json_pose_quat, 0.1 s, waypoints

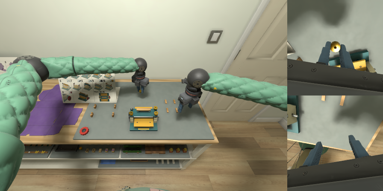R 545 -241 169, 0 0 -100, 44 -90 0, 65. L 745 20 122, 1 0 -100, -51 -86 0, 23. Base. Camera 146 -3 670, 71 0 -71, 0 -100 0
{"right": {"position": [0.545, -0.241, 0.169], "rotation": [0.001, -0.974, -0.225, 0.000], "gripper": 0.065}, "left": {"position": [0.745, 0.020, 0.122], "rotation": [0.000, -0.965, 0.263, -0.006], "gripper": 0.023}, "base": [0.000, 0.000, 0.000]}

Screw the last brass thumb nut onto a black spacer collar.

{"left": {"position": [0.679, 0.043, 0.144], "rotation": [0.001, -0.998, 0.061, -0.001], "gripper": 0.010}}
